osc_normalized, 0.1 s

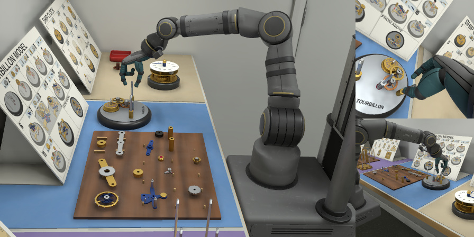R 477 -262 953, 4 7 -100, 96 -27 2, 14, tips 13 21 105, 13 57 105, 6 37 57. Base. Camera 426 936 1477, -8 -88 -47, -100 6 6

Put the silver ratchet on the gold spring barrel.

[-0.038, 0.144, 0.008, 0.001, -0.002, -0.052, 0.69, 0.000, 0.000, 0.000, 0.001, -0.011, 0.001, 0.000, 0.000, 0.013, 0.000, 0.000, 0.000]
